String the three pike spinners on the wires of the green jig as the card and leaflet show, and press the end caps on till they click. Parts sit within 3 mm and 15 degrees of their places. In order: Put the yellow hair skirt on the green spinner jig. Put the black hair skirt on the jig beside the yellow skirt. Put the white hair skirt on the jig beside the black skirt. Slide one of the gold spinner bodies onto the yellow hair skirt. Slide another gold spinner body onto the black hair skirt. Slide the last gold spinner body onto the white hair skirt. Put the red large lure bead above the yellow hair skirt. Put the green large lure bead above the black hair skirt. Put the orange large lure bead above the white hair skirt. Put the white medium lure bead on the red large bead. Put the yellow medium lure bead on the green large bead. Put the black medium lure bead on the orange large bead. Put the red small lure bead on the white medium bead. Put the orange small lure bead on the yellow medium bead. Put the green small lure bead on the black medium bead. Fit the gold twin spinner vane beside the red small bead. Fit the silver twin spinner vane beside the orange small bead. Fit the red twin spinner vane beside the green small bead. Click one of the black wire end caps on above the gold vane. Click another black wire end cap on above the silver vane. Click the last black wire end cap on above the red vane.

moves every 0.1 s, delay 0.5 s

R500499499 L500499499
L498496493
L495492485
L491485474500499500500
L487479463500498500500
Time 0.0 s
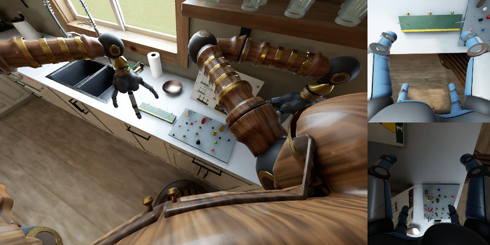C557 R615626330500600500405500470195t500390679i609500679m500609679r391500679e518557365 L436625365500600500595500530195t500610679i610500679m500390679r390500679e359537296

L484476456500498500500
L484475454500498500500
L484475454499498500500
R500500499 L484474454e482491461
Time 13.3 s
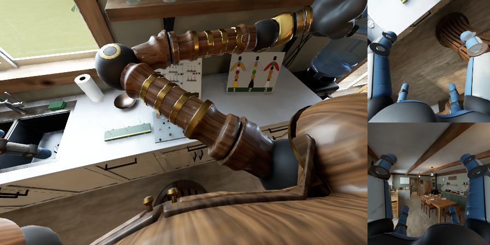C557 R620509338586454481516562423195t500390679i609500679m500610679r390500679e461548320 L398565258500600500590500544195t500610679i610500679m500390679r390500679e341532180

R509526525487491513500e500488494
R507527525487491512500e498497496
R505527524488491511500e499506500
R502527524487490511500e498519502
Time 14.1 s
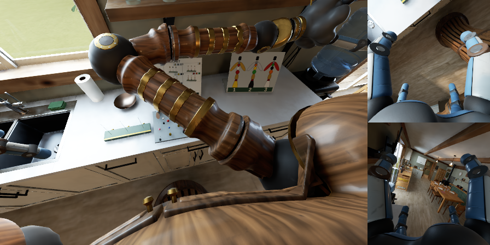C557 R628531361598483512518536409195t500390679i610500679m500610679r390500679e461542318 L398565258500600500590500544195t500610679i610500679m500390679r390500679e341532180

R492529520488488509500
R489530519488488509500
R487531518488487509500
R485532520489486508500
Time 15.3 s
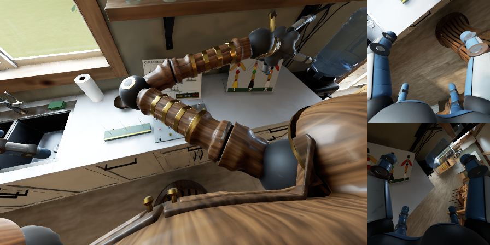C557 R612573392574534558562499421195t500390679i610500679m500610679r390500679e464575324 L398565258500600500590500544195t500610679i610500679m500390679r390500679e341532180

R486519515501481497500
R485516513502481496500
R484513512503481496500
R483509510504481496500e516528501
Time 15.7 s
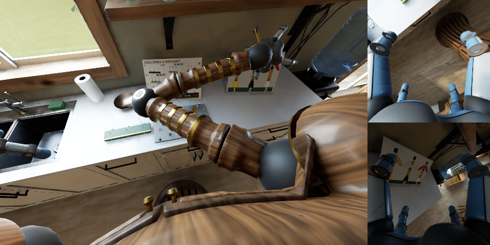C557 R604584402556536574581493442195t500390679i610500679m500610679r390500679e469590326 L398565258500600500590500544195t500610679i610500679m500390679r390500679e341532180

R482506509504482495500
R480503507504482494500
R478500505505482494500
R478497504506482495500
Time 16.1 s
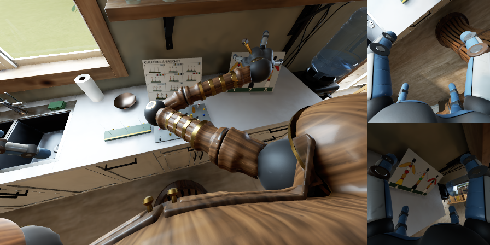C557 R595591409536531588593488466195t500390679i610500679m500610679r390500679e476606326 L398565258500600500590500544195t500610679i610500679m500390679r390500679e341532179

R478496502506482495500
R478496500506482495500
R478495498506483495500e514512503
R479496495506483494500e513511503
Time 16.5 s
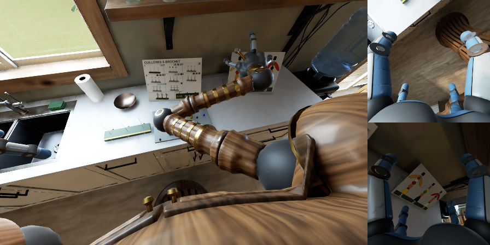C557 R584593413513524596598480492195t500390679i610500679m500610679r390500679e482617325 L398565258500600500590500544195t500610679i610500679m500390679r390500679e341532179

R478497493506482494500
R478498491506482494500
R478500489505482494500e523524496
R478502487504483493500e532537488
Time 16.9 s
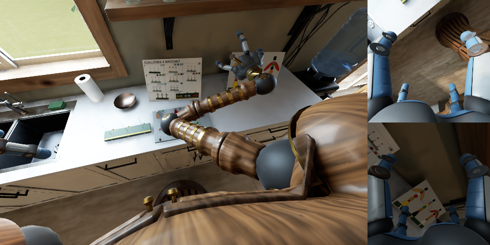C557 R572591413489516598595472515195t500390679i610500679m500610679r390500679e488624325 L397565258500600500590500544195t500610679i610500679m500390679r390500679e341532179

R477505485504483493500e537542482
R475507482503483492500e538540478
R474509481501483491500e539537477
R472511480499484490500e540533478
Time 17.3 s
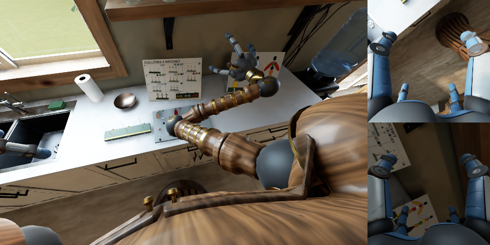C557 R560590409465511593584460536195t500390679i610500679m500610679r390500679e496632325 L397565258500600500590500544195t500610679i610500679m500390679r390500679e341532179

R471512480498484489500e538528480
R470512481498485489500e536522484
R472512482497486489500e531517488
R476511483497488490500e527512492
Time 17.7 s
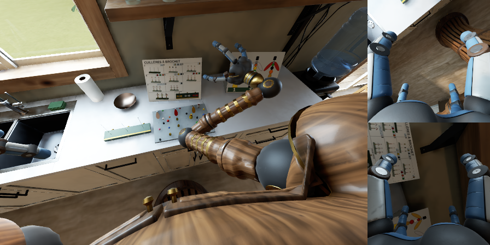C557 R547594402445515582567448554195t500390679i610500679m500610679r390500679e512650316 L397565258500600500590500544195t500610679i610500679m500390679r390500679e341532179

R479509485497490491500e530510493
R482508486497491492500e533509494
R487507488497492493500e531507496
R490506490498493494500e529505497
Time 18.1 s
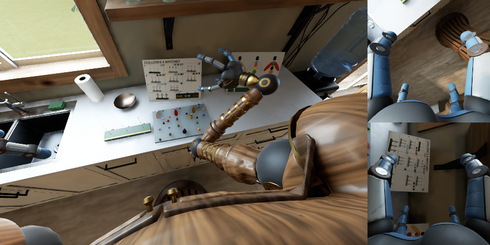C557 R533600393432530567543441569195t500390679i610500679m500610679r390500679e527660308 L397565258500600500590500544195t500610679i610500679m500390679r390500679e341532180

R491506491498494495500e527505498
R491506490498494495500e526503499
R491506490498494495500e526502499
R493505491498495495500e525501500
